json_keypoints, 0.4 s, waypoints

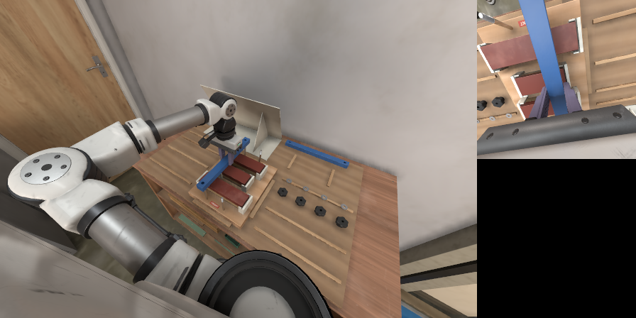R 636 205 142, -1 0 -100, 25 97 0, 28. Base. Camera 247 26 590, 66 22 -72, 32 -95 0
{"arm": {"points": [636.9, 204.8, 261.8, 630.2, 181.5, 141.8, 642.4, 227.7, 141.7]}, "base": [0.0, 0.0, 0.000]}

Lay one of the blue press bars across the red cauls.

{"arm": {"points": [637.2, 205.0, 254.0, 631.6, 185.7, 134.0, 641.6, 223.9, 133.9]}, "base": [0.0, 0.1, 0.000]}
